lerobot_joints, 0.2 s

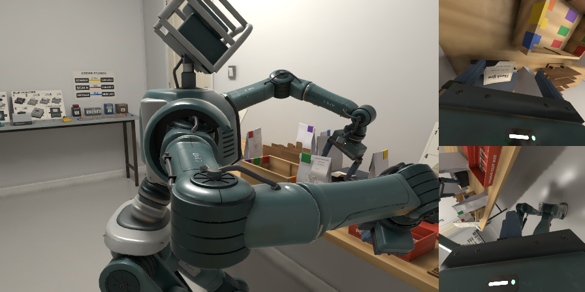R joints 80 83 -83 109 -50 68 -159, 397 -277 126, 5 71 -71, -6 -70 -71, 0. L joints 112 23 -128 74 -69 94 72, 511 245 110, -23 37 -90, -49 76 43, 106. Torso joints 279. Base. Camera 119 -849 435, -1 97 -22, 100 1 0
{"right_j1.pos": 80.0, "right_j2.pos": 83.0, "right_j3.pos": -82.8, "right_j4.pos": 108.6, "right_j5.pos": -50.5, "right_j6.pos": 67.7, "right_j7.pos": -159.4, "right_grip.pos": 0, "left_j1.pos": 111.8, "left_j2.pos": 22.8, "left_j3.pos": -127.8, "left_j4.pos": 73.6, "left_j5.pos": -68.9, "left_j6.pos": 94.5, "left_j7.pos": 72.5, "left_grip.pos": 97, "t1.pos": 278.6, "forward.pos": 0.0, "left.pos": 0.0, "turn_left.pos": 0.0}

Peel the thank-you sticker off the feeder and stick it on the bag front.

{"right_j1.pos": 80.0, "right_j2.pos": 83.0, "right_j3.pos": -82.8, "right_j4.pos": 108.5, "right_j5.pos": -50.4, "right_j6.pos": 67.7, "right_j7.pos": -159.4, "right_grip.pos": 0, "left_j1.pos": 112.1, "left_j2.pos": 23.7, "left_j3.pos": -127.8, "left_j4.pos": 74.4, "left_j5.pos": -69.0, "left_j6.pos": 94.2, "left_j7.pos": 72.4, "left_grip.pos": 85, "t1.pos": 278.2, "forward.pos": -0.1, "left.pos": 0.1, "turn_left.pos": 0.0}
